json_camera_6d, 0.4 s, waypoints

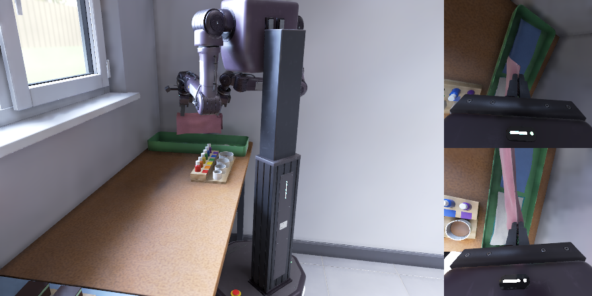R -25 -194 1735, -25 77 59, -11 -63 77, 2. L -213 -188 1713, -15 78 61, -12 -63 77, 2. Base. Camera 606, 1 -95 -33
{"right": {"position": [-0.025, -0.194, 1.735], "rotation": [-0.961, -0.127, -0.247, -0.114, -0.629, 0.769], "gripper": 0.002}, "left": {"position": [-0.213, -0.188, 1.713], "rotation": [-0.981, -0.042, -0.188, -0.120, -0.628, 0.769], "gripper": 0.002}, "base": [0.000, 0.000, 0.000]}

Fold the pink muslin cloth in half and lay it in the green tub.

{"right": {"position": [-0.025, -0.194, 1.734], "rotation": [-0.961, -0.126, -0.247, -0.114, -0.631, 0.767], "gripper": 0.003}, "left": {"position": [-0.214, -0.187, 1.711], "rotation": [-0.981, -0.043, -0.188, -0.119, -0.630, 0.767], "gripper": 0.003}, "base": [0.000, 0.000, 0.000]}
